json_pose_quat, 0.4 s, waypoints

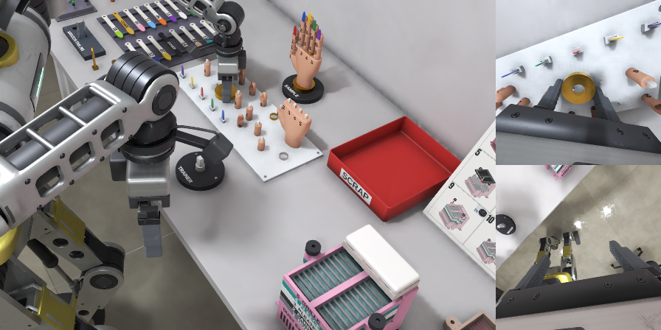R 296 -274 1157, 0 0 -100, 0 -100 0, 110. L 453 389 821, 0 0 -100, 5 100 0, 57. Base. Camera 334 -767 1758, 11 68 -72, 99 -10 6
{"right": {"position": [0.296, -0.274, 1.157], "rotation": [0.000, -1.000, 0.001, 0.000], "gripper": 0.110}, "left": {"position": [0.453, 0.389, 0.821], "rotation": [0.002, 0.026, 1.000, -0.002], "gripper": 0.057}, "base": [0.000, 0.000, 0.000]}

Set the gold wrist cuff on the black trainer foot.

{"left": {"position": [0.453, 0.389, 0.841], "gripper": 0.047}}
